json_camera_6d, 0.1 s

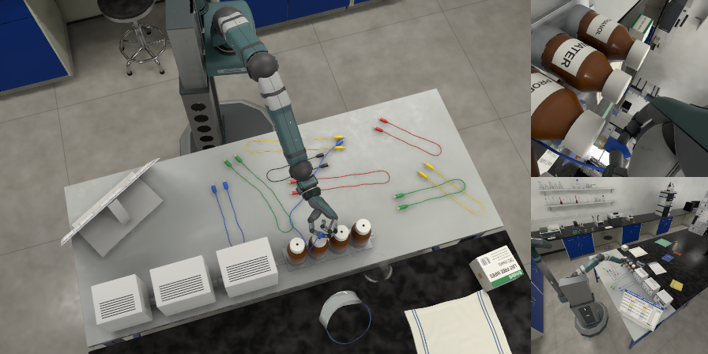R 182 203 1828, -23 97 -9, 97 22 -10, 1, tips 19 35 106, 18 57 107, 7 45 63. Base. Camera 1943, -3 -41 -91
{"arm": {"position": [0.182, 0.203, 1.828], "rotation": [0.082, 0.110, 0.991, 0.971, 0.216, -0.105], "gripper": 0.001, "thumb": [0.019, 0.035, 0.106], "index": [0.018, 0.057, 0.107], "middle": [0.007, 0.045, 0.063]}, "base": [0.000, 0.000, 0.000]}

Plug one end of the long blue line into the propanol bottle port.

{"arm": {"position": [0.182, 0.201, 1.825], "rotation": [0.082, 0.111, 0.990, 0.971, 0.216, -0.105], "gripper": 0.000, "thumb": [0.021, 0.051, 0.097], "index": [0.022, 0.042, 0.098], "middle": [0.007, 0.045, 0.063]}, "base": [0.000, 0.000, 0.000]}
